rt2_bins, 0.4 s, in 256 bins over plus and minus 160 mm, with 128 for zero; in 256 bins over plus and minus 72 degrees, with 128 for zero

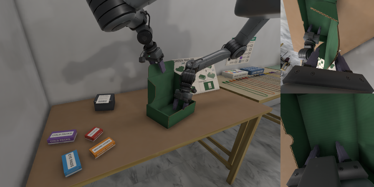R 294 52 18, 0 27 -96, 100 1 0, 56. L 397 136 271, -1 -50 -87, 100 3 -3, 50. Base. Camera -126 684 461, 72 -56 -41, -62 -78 -1

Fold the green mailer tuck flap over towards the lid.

0 128 128 128 128 128 128 104 129 128 128 128 129 128 255 128 128 128
